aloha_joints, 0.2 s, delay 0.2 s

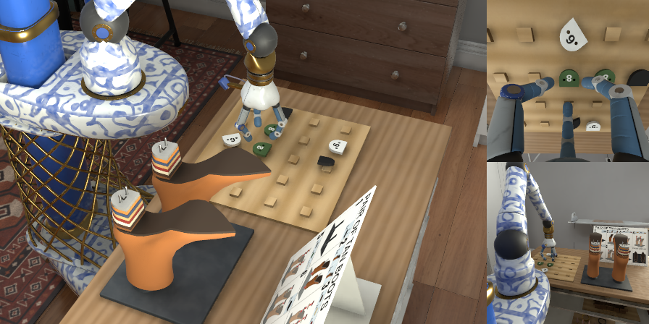R joints -24 29 -28 122 24 33 -78, 460 3 78, 0 0 -100, 54 84 0, 50, tips 0 -33 146, 28 17 146, -28 16 147. Torso joints 445. Base. Camera 882 -1193 1100, -27 70 -66, 94 35 -2
[-0.421, 0.499, -0.482, 2.134, 0.413, 0.581, -1.357, 0.35, 0.000, -0.033, 0.146, 0.028, 0.017, 0.146, -0.028, 0.016, 0.147, 0.445, 0.000, 0.000, 0.000]

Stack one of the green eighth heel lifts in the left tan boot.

[-0.393, 0.528, -0.447, 2.146, 0.446, 0.527, -1.383, 0.35, 0.000, -0.033, 0.146, 0.029, 0.017, 0.146, -0.028, 0.016, 0.147, 0.445, 0.000, 0.000, 0.000]
